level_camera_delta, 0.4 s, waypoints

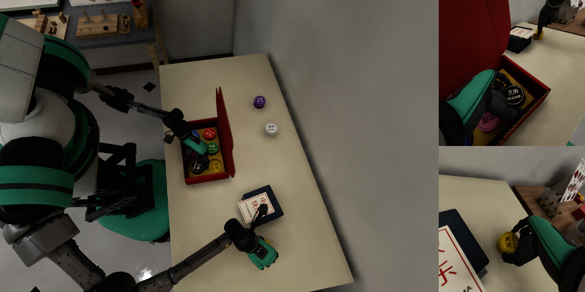R 161 818 2, 10 99 11, 75 0 -66, 32, tips 15 14 124, 15 79 125, 7 44 66, -10 41 59, -21 40 53. L -88 815 306, -11 87 -47, -98 -1 20, 39, tips 15 -10 125, 15 -84 125, 6 -44 69, -10 -40 61, -22 -40 55. Base. Camera 854, 1 90 44, 100 -1 0

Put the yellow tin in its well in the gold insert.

R498463502501499500485t501516498i501485498m500501496r500500498l500501499 L497438530493490497497t500498500i500504500m500500505r500500505l501501505 B500500500
